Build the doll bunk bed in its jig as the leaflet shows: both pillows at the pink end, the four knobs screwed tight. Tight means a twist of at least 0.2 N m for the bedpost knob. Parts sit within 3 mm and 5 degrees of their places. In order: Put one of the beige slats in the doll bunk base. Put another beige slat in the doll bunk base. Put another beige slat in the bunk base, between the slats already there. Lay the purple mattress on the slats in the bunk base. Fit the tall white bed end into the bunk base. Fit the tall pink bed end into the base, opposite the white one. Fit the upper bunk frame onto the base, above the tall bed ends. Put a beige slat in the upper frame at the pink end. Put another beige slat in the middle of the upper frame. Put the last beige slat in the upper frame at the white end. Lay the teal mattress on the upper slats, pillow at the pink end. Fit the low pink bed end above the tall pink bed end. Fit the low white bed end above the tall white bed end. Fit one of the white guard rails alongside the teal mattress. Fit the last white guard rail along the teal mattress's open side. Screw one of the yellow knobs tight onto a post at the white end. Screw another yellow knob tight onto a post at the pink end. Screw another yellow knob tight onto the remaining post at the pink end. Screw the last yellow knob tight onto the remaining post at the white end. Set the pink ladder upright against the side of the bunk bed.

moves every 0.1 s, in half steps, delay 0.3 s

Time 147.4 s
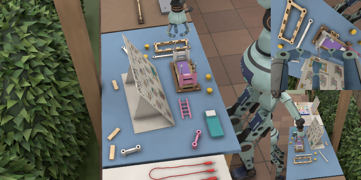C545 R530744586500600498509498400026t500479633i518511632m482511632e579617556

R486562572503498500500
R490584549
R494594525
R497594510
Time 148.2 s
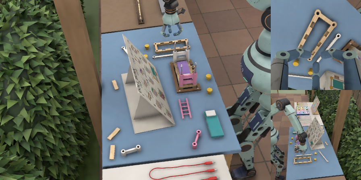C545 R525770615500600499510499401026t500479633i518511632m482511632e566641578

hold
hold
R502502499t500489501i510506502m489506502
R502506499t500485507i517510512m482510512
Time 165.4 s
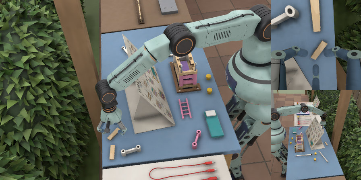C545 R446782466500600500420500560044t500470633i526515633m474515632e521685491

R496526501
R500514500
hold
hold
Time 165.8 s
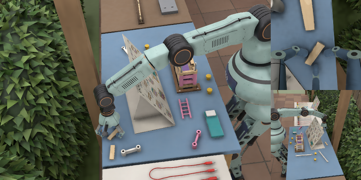C545 R444791468501600500421501562044t500470633i526515633m474515632e521698492

R500502500
R500504500t500498501i499499500m501500500
Rt500501500i496498499m504498499
Rt500503499i493496497m507496497
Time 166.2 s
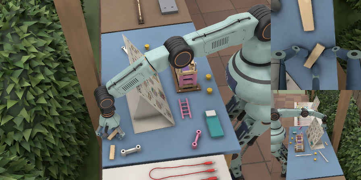C545 R444792468500600500421500562044t500470633i526515633m474515632e521697492

Rt500506498m507496497
Rt500499500i503502501m497501501
Rt500504501i498499502m502499502
hold
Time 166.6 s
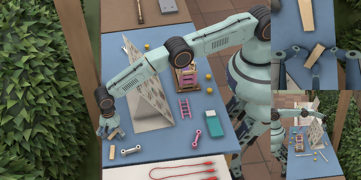C545 R444792468500600500421500561034t500472631i520512630m479512630e521698492

Rt500504501i497498501m503499501
Rt500504501i496498501m503498501
Rt500504501i496498501m503498501
Rt500499500i496498500m504498500
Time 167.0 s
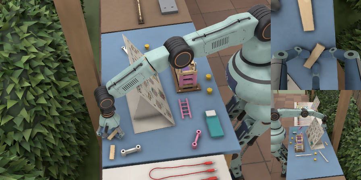C545 R444792468500600500421500562031t500476632i520512632m480512632e521698492

Ri501500500m504497500
Rm504497500
R500504500t500499500m502499500
Rt500503499i496498498m501499499
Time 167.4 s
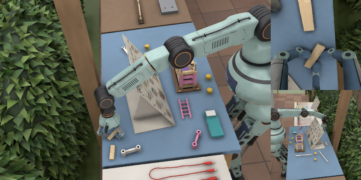C545 R444792468500600500421500562026t500476633i516510633m483510633e521698492

Rt500505498i493496496m503498497
Rt500507497i491495495m505497496
Rt500506498i495496497m505496497
Rt500506498
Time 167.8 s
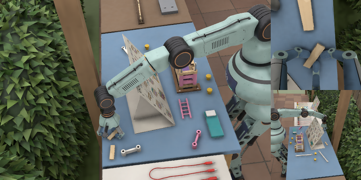C545 R444792468500600500421500562023t500477632i515510631m485509632e521698492

Ri498495499
Rm502495498
hold
R500500500
R502494499
R506484495
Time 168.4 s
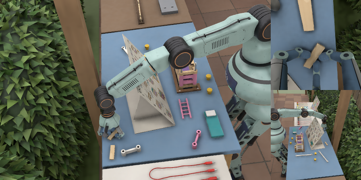C545 R444792468500600500421500561019t500477632i512509631m487509631e521698492

R524474488500504500500i499494498
R543470481500508500500
R568464469500510500500
R587464461500514500500
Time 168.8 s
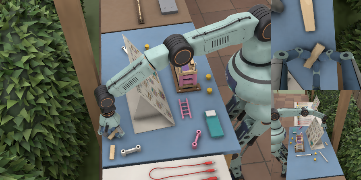C545 R446789467500600500422500562019t500477632i512509631m488509631e521690491

R598466456499514498500i500495498m501495498
R599470457500514497500
R600470459500516497500
R600470461500516497500
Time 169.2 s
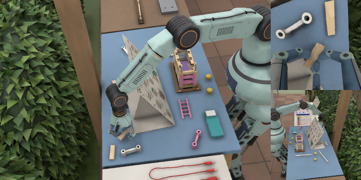C545 R463782459499600499428500569019t500477632i512509631m488509631e527666486

R601468473500516497500i500494499m500494499
R602464490499514498500
R599462516499514498500
R592460539500516497500
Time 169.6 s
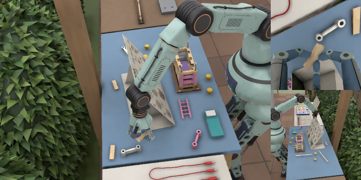C545 R485775451500600500437500577019t500477632i512509631m488509631e537648481

R579460560500516497500
R567462577500514497500i496496496m504497496
R555464592500514497500
R543468599500516497500
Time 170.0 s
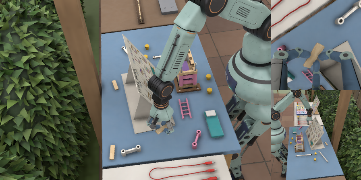C545 R504766457499600499446500584019t500477632i512509632m488509632e547632485

R534470603500516497500i498496497m502496498
R529470607500516497500
R528470608500514497500
R526472607502514499500
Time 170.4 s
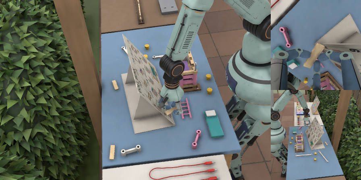C545 R514759475500600498455501589018t500477632i510509630m490509630e552622494

R528472608502516499500i500496499m500496499
R528472608502516499500
R526472607502516499500
R528472606502514499500
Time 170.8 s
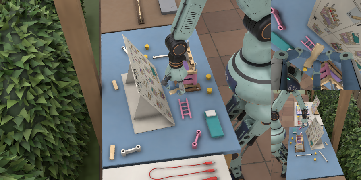C545 R521752500500600497466502594017t500477632i510509630m490509630e561612511

R529472607502514499500
R528476608502516499500i500495499m499495499
R525494605502516499500
R524516601502514499500
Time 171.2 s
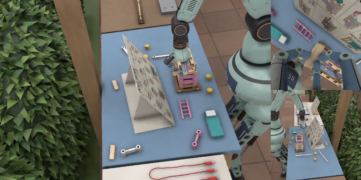C545 R528746523500600497477503597017t500477632i510509630m490509630e570607521

R518548578502514499500i499496498m501496498
R511570550502512499500
R504566525502508499500
R499546508
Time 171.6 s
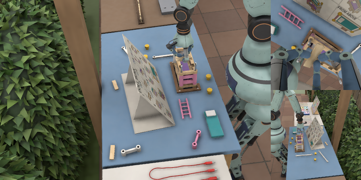C545 R534749543500600496489504599017t500477632i510509630m490509630e569608530

R501524502
hold
R500500500
hold
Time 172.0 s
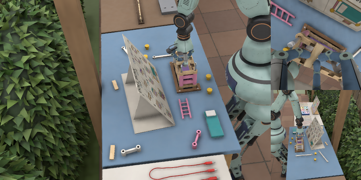C545 R534759546500600497492503600017t500477632i510509630m490509630e559614535

hold
R506502495494500502500
R513504490488500507500
R514504489486500508500
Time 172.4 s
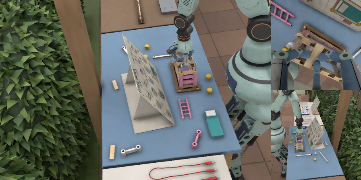C545 R534759546500600497492503600017t500477632i510509630m490509630e559614535

R514504492488500507500
R508506494492500506500
R502506499497500502500
R503504500
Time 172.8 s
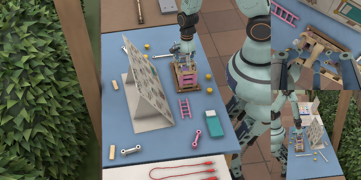C545 R537760544495599488492511599017t500477632i510509630m490509630e560614538

R504502499500500497500
R504502499501500494500
R500502500499498493500
R498502504501498494500
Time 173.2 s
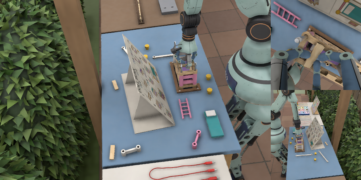C545 R538761543495599487492513599017t500477632i510509630m490509630e559615539

hold
R500500503503500500500
R498502501
R498504501506500501500
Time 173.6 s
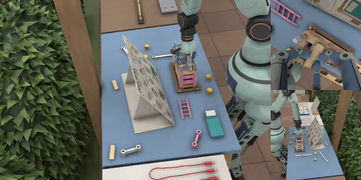C545 R538762544498599487491513599017t500477632i510509630m490509630e558615539

R498506501508500501500
R499506498511500501500
R498506497510500503500
hold
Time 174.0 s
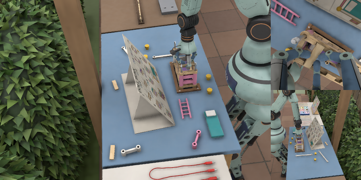C545 R538762544498600490492509599017t500477632i510509630m490509630e558615538

hold
hold
Rt500494503i498497501m501497501
R496502498t500493504i499496501m500495501
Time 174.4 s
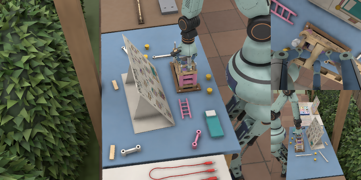C545 R538763544497600496492504600017t500477632i510509630m490509629e557615536

Rt500492504i500495501
Rt500493502i500495500m500495500
Rt500495501i499496500
Rt500497500m501496501
